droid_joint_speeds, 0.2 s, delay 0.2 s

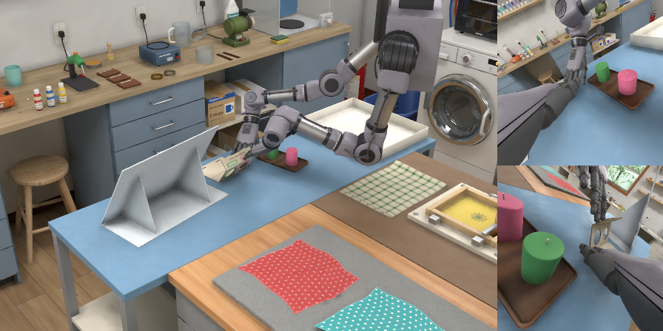R joints 38 -12 43 26 -78 -78, 553 -46 -7, -10 -1 -100, 14 99 -3, 30, tips 55 104 74, 30 142 98, 5 155 100, -20 145 98, -44 122 86. L joints 5 -6 108 23 -93 -31, 442 147 76, -18 -12 -98, -76 65 7, 28, tips 56 -104 74, 30 -144 97, 5 -150 106, -20 -145 96, -44 -123 85. Torso joints 661. Base. Camera 62 2159 1212, 20 -85 -49, -97 -22 0

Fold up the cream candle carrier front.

[0.00, 0.00, -0.01, 0.00, 0.00, 0.00, 0.84, 0.000, 0.000, 0.000, 0.000, 0.000, 0.000, 0.000, -0.006, 0.003, 0.000, 0.000, 0.000, 0.000, 0.000, 0.000, -0.27, 0.15, 0.04, 0.15, 0.23, -0.07, 0.67, 0.000, 0.000, 0.000, 0.000, 0.000, 0.000, 0.000, -0.005, -0.017, 0.000, -0.008, -0.009, 0.000, 0.000, 0.000, 0.000, 0.000, 0.000, 0.00]
